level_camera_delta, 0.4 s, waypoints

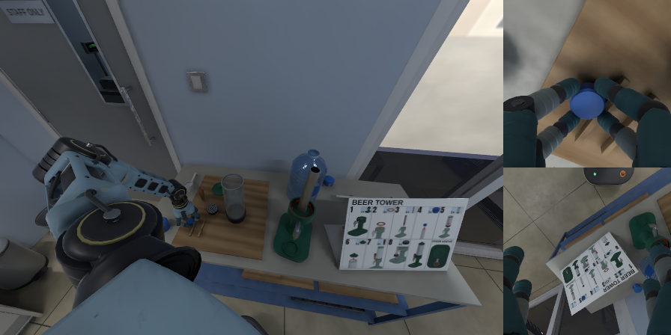R 350 94 24, 0 100 0, -75 0 66, 112, tips 19 -66 131, 19 66 131, -19 66 131, -19 -66 131. L -291 712 412, 1 100 0, 92 -1 38, 12, tips 19 14 132, 19 -14 132, -19 -15 132, -19 18 131. Base. Head 41 42. Camera 747, 0 67 74, 100 0 0

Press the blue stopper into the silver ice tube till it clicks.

R498500502500500500500 L497495499500501501488t500488494i500515493m500517492r500485494 B500500500 E499500
